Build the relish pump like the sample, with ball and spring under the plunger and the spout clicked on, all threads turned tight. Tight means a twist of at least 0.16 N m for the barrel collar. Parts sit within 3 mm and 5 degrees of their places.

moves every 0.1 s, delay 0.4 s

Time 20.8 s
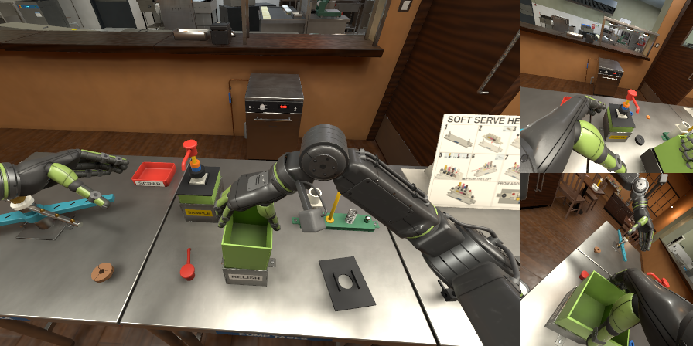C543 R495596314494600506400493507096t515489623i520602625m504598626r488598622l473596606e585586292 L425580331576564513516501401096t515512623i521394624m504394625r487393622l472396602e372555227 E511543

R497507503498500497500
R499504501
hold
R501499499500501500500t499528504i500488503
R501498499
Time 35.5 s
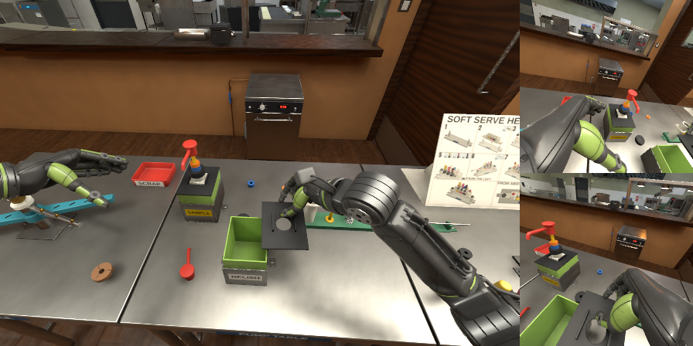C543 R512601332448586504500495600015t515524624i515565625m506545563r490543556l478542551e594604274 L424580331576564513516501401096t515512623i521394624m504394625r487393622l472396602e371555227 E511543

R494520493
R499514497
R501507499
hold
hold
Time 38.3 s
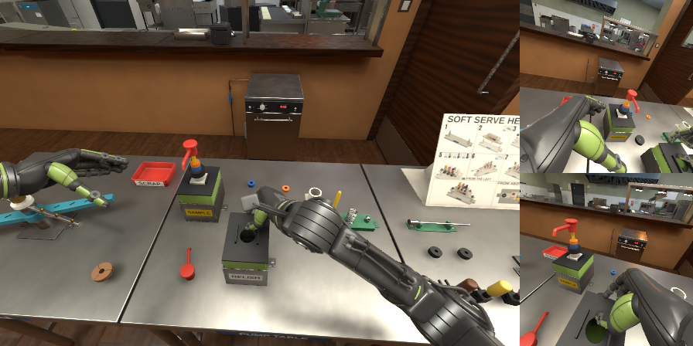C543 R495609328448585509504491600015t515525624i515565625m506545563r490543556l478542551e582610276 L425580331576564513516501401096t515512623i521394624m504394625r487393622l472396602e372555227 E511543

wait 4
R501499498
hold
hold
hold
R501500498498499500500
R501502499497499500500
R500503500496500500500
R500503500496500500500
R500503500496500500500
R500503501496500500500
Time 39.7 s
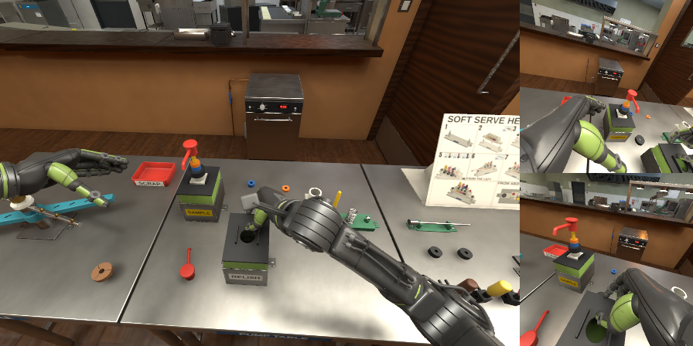C543 R495609327448585507503493600015t515525624i515566625m506545563r490543556l478542551e582610276 L425580331576564513516501401096t515512623i521394624m504394625r487393622l472396602e372555227 E511543

hold
hold
R501501499
hold
hold
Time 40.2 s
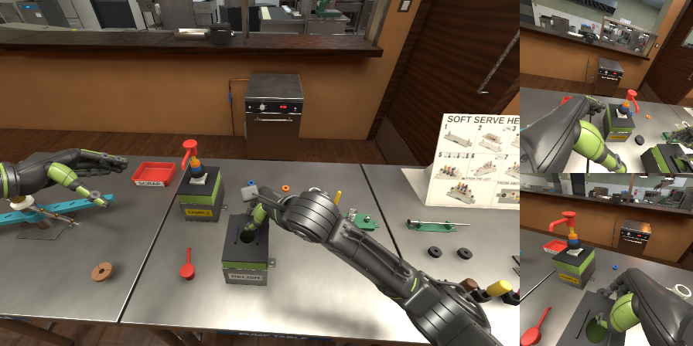C543 R494611328448585501503500600015t515525624i515565625m506545563r490543556l478542551e581609277 L425580331576564513516501401096t515512623i521394624m504394625r487393622l472396602e372555228 E511543

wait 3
Rt501510498i502491498m500500501r500500501
R501501499t500501500i501500500m500498503r500499502l500500502
Rt500492501i500511501m500499506r500499505l501497505
Rt499488501i499515501m500500510r500498505l501497506
Rt499487500i499516500r500499504l501498506
Rt499490500i500507500
Rt500497500i500501500r500500502
Rt500501500r500500502
Rr500500502
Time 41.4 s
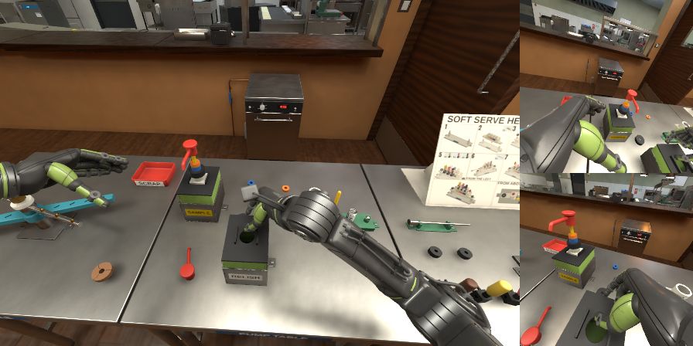C543 R494611328448585501503500600024t516520625i515574626m506543569r490542561l479539556e581609277 L425580331576564513516501401096t515512623i521394624m504394625r487393622l472396602e372555227 E511543

Rr500500502
hold
Rr500499501
Rr500499501
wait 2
R501494499t500503500i500496500
R501487499t501508499i501491499m500500498r500500498l500500499
R503476501500499501500t500501500i500499500m500500501r499500500l500500501e500488511
R507469503500497502500t500498500i500503500r500500501l500500501e504484512
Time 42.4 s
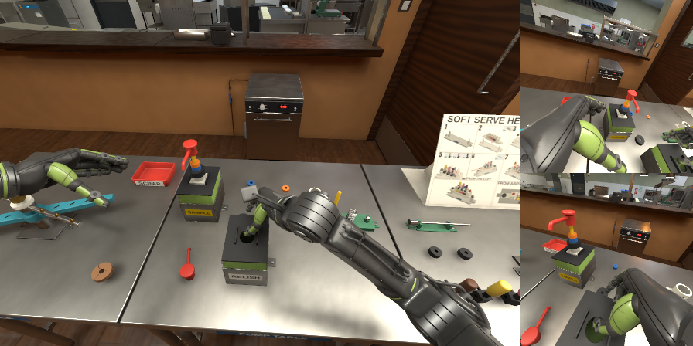C543 R494611328448585501503500600034t515513624i515580626m506544574r490540566l479539559e581609277 L425580331576564513516501401096t515512623i521394624m504394625r487393622l472396602e372555227 E511543

R520471509500495503500r500500501e515485506
R533478515500493505500
R545486521499490507500
R552493524499487508500
R555499526499486509500
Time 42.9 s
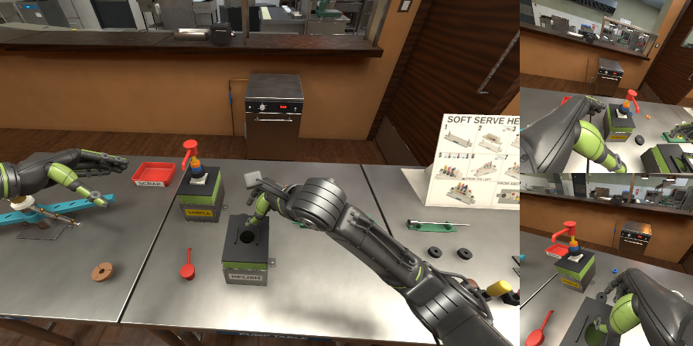C543 R496603329447585500501500600029t515516624i515577625m506544574r490540566l479539560e582605281 L425580331576564513516501401096t515512623i521394624m504394625r487393622l472396602e372555227 E511543

R554502526498486510500
R553504526497486510500
R552505525497486509500
R546507522498488507500
R538509517498490506500
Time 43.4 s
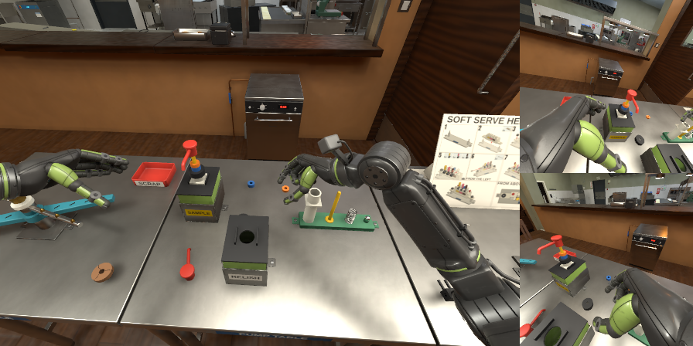C543 R519596340438577487481501598032t515514624i515579625m506544575r490540566l479539560e598600275 L425580331576564513516501401096t515512623i521394624m504394625r487393622l472396602e371555227 E511543

R527513511498493504500
R516516506499495503500
R505515500500497502500
R499511497500498501500
R498506497
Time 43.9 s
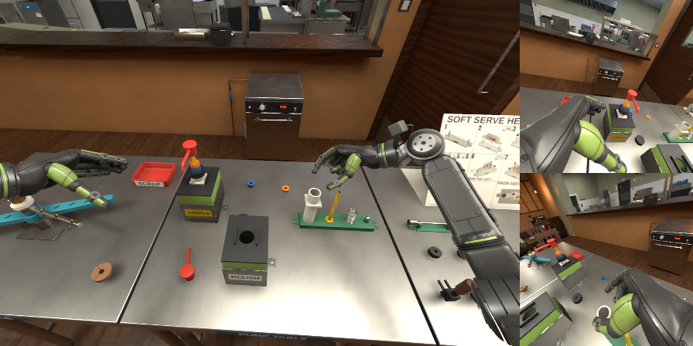C543 R544600353432566468459501591032t515514624i515579625m506544575r490540566l479539560e600595277 L424580331576564513516501401096t515512623i521394624m504394625r487393622l472396602e371555227 E511543

hold
hold
hold
hold
hold
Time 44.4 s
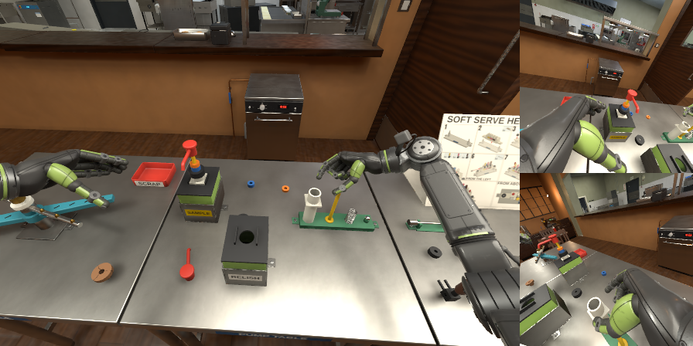C543 R547606354431563464454500589032t515514624i515579625m506544575r490540566l479539560e598595278 L424580331576564513516501401096t515512623i521394624m504394625r487393622l472396602e371555227 E511543

hold
R497502497
R494506495
R489510492
R486513491
R487511492
R492507494
R497503497
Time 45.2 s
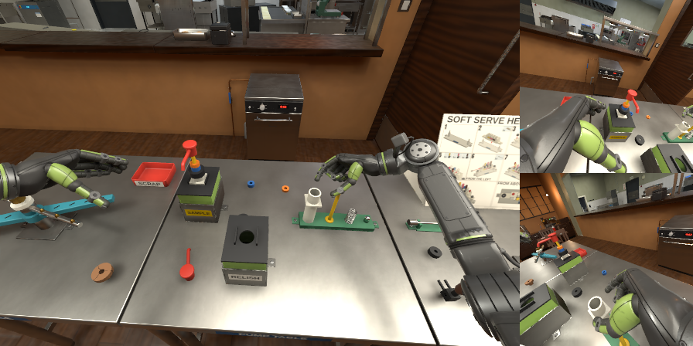C543 R546608353431563464454500589032t515514624i515579625m506544575r490540566l479539560e598597277 L424580331576564513516501401096t515512623i521394624m504394625r487393622l472396602e371555227 E511543

hold
hold
hold
hold
hold
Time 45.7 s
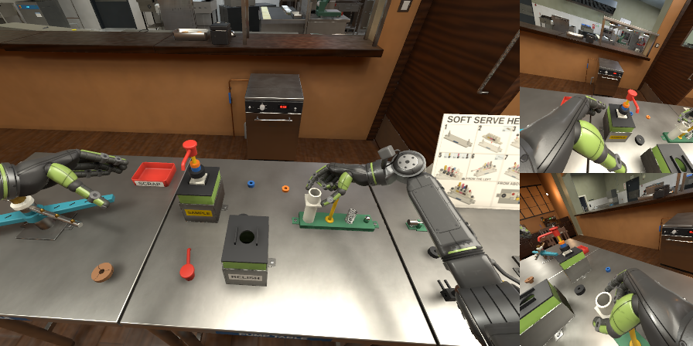C543 R540613350431563464454500589032t515514624i515579625m506544575r490540566l479539560e597601275 L424580331576564513516501401096t515512623i521394624m504394625r487393622l472396602e371555227 E511543

hold
Rt500506500i500495500
hold
Ri500495500
Rt500504500i500495500
Rt500503500i500495500
Rt500503500i500495500
Rt500504500i500495500
Rt500504500i500495500
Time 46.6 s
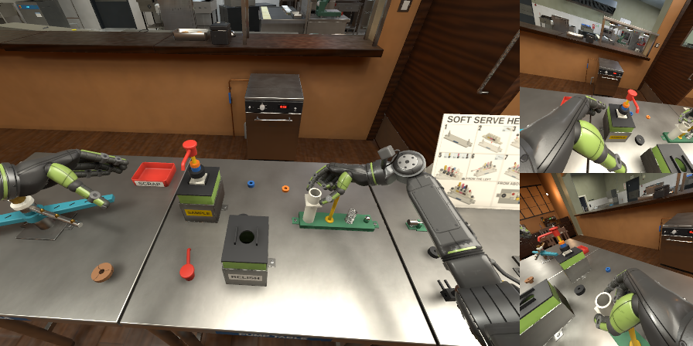C543 R540613351431563464454500589024t515520624i515574625m506544575r490540566l479539560e597601275 L424580331576564513516501401096t515512623i521394624m504394625r487393622l472396602e371555227 E511543

Rt500501500i500498500
Rt500506499i500493498m500500498r500500498l500500498
Rt501512497i502487496m500500497r500500497l501500497
Rt501514496i502486496m500500497r500500497
Rt501515496i502486496m500500497r500500497l501501497
Rm500500497r500500497
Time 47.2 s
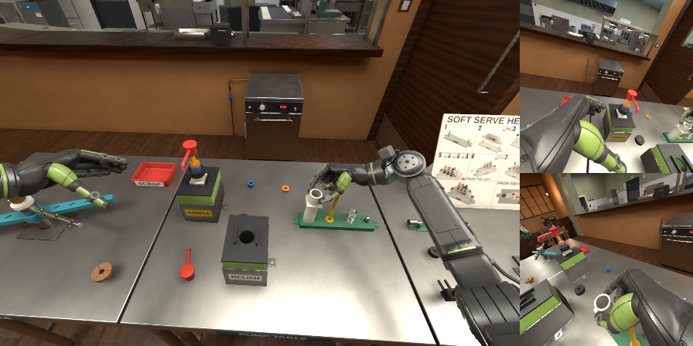C543 R540613351431563464454500589019t515523625i515569626m506544575r490540566l479539560e597601275 L424580331576564513516501401096t515512623i521394624m504394625r487393622l472396602e371555227 E511543

Rm500500497r500500497l501500498
Rm500500497r500500497l500500498
hold
R501495499m500500497r500501497l500500498
R501490499
R500480499500500499500m500500497l500501498
R499467498
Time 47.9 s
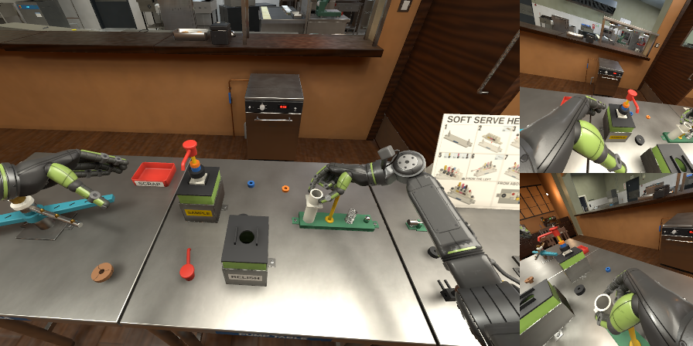C543 R540613350431563464454500589017t515524624i516567625m506544568r490540560l479539554e597601275 L424580331576564513516501401096t515512623i521394624m504394625r487393622l472396602e371555227 E511543

R494457496499500500500m500501498r500501499
R484449491497500500500
R474448485496500499500r499501499l500501499
R467452480496499498500
R461458477496499498500
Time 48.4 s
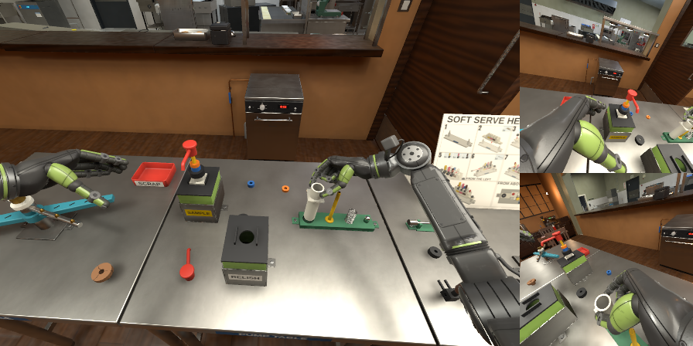C543 R540605350432564464454501589017t515524624i516567625m506544564r490541557l478540552e598598276 L424580331576564513516501401096t515512623i521394624m504394625r487393622l472396602e371555227 E511543

R457463475496500498500
R455468473495500498500
R453474471495500498500
R453484471496500499500
R455495472496500499500
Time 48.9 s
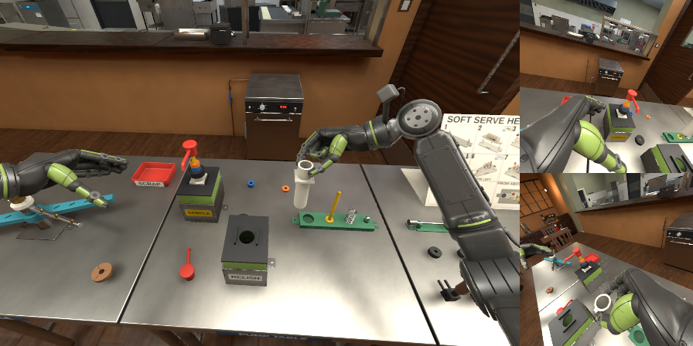C543 R525580342434563459453508588017t515524624i516567625m506545563r490542556l478542551e596590283 L424580331576564513516501401096t515512623i521394624m504394625r487393622l472396602e371555227 E511543

R463509477497500499500
R475522484498500499500
R487526490
R496520495
R501512498
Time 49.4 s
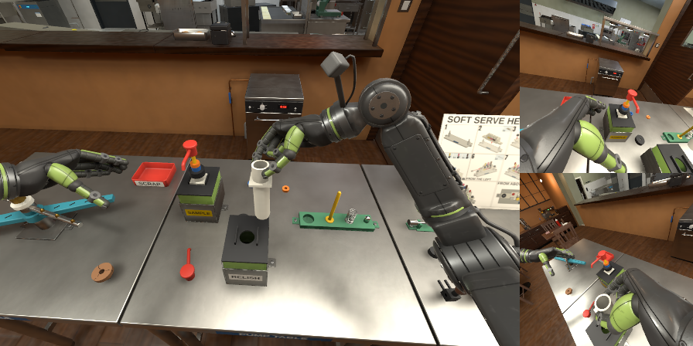C543 R499569327437562454454518587017t515524624i516567625m506545563r490542556l478542551e587585291 L425580331576564513516501401096t515512623i521394624m504394625r487393622l472396602e372555227 E511543

hold
R501500499
hold
hold
hold
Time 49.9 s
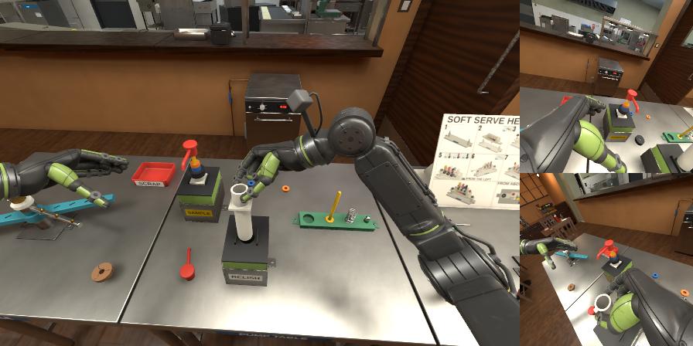C543 R492580322437562453454520587017t515524624i516567625m506545563r490542556l478542551e584592289 L425580331576564513516501401096t515512623i521394624m504394625r487393622l472396602e372555227 E511543

hold
hold
R500500500498499499500
R500502501497499498500
R500504501498499498500
